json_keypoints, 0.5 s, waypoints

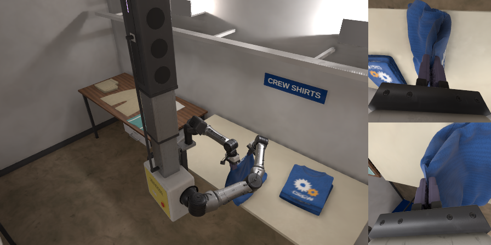R 665 -31 219, -5 47 -88, 9 -88 -47, 3. L 468 -69 219, 0 -20 -98, 3 98 -20, 6. Base. Camera -517 -1057 1529, 44 71 -55, 82 -56 -7
{"right": {"points": [670.4, -87.6, 324.2, 664.0, -20.7, 224.1, 666.0, -41.2, 213.0]}, "left": {"points": [468.0, -44.6, 336.6, 468.3, -56.2, 216.5, 467.6, -81.7, 221.8]}, "base": [0.0, 0.0, 0.000]}

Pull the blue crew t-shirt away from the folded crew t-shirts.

{"right": {"points": [646.2, 56.4, 187.6, 640.7, 133.5, 95.3, 642.0, 116.2, 83.2]}, "left": {"points": [445.5, 95.6, 208.4, 445.5, 99.8, 87.9, 444.9, 75.9, 89.5]}, "base": [-0.1, 0.1, -0.001]}
